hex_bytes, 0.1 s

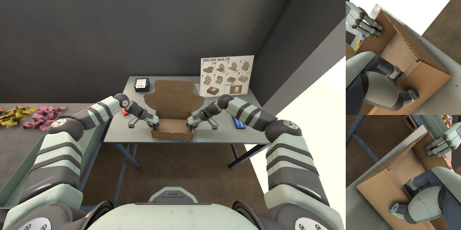R 118 620 375, 0 100 0, -100 0 0, 6, tips 13 29 104, 18 47 106, 3 47 105, -11 46 102. L -116 624 385, 0 100 1, -100 0 1, 6, tips 13 -26 104, 18 -43 106, 4 -45 104, -10 -45 102. Base. Head 0 52. Camera 1465, 0 79 61, 100 0 0

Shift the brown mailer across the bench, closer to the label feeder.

8047FF805800800800FFF800800800800800800800800800800800800800800800800800800FFF800800800800800800800800800800800800800800800800800
